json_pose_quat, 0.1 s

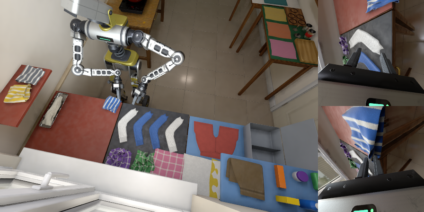R 323 86 814, 76 22 -61, -61 -9 -79, 16. L 357 254 869, 67 -26 -69, -65 25 -72, 56. Base. Camera 867 557 1980, -43 -9 -90, -25 97 2
{"right": {"position": [0.323, 0.086, 0.814], "rotation": [0.364, -0.694, 0.568, -0.249], "gripper": 0.016}, "left": {"position": [0.357, 0.254, 0.869], "rotation": [0.222, -0.520, 0.759, -0.323], "gripper": 0.056}, "base": [0.000, 0.000, 0.000]}

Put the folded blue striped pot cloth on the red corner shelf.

{"right": {"position": [0.320, 0.086, 0.818], "gripper": 0.017}}
